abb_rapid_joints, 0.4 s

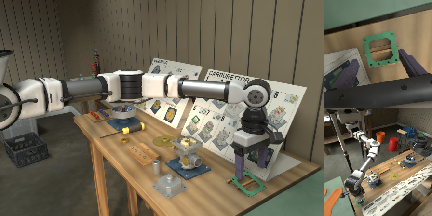R joints -20 86 89 71 94 89 33, 847 -166 55, 1 0 -100, -99 -11 -1, 83. Torso joints 646. Base. Camera 341 -644 462, 41 85 -32, 90 -44 -3
MoveAbsJ [-19.9,86.3,89.3,70.5,94.2,89.3,32.9], vmax, fine, tool0;
g_MoveTo 82.8;
Set_torso [645.9];
Set_base [0.0,0.0,0.0];

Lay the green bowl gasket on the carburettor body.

MoveAbsJ [-13.7,87.6,93.5,66.1,96.4,93.3,31.1], vmax, fine, tool0;
